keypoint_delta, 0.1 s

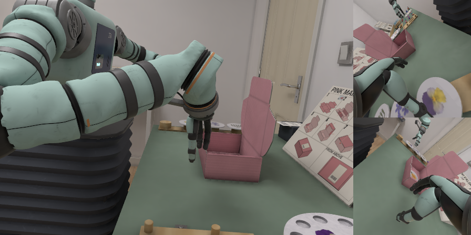R 58 183 533, 3 100 7, 35 -7 93, 59, tips 12 3 105, 18 75 106, 4 76 106. L 92 230 1147, 1 100 -4, -25 4 97, 81, tips 13 28 92, 18 -106 93, 4 -107 94. Base. Camera 1117, 2 21 98, 100 -8 0

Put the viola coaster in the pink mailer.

R500500500498500496502500504t500500500i500500500m500500500 L493506529500498497498500505t500500500m500500500 B500500500
